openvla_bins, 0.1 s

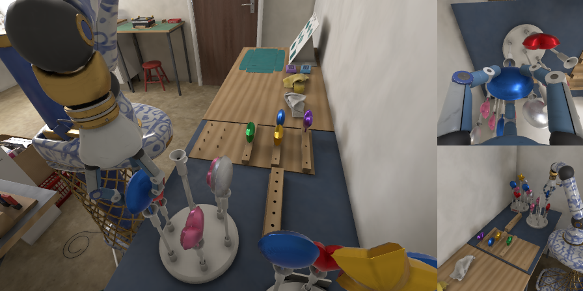R -144 76 389, 12 77 63, 73 -50 46, 40, tips 0 -27 146, 24 13 146, -26 15 146. Base. Camera 600, -7 -76 -64

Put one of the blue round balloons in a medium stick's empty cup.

128 129 129 128 128 128 68 128 128 128 128 128 128 128 128 128 128 128 128
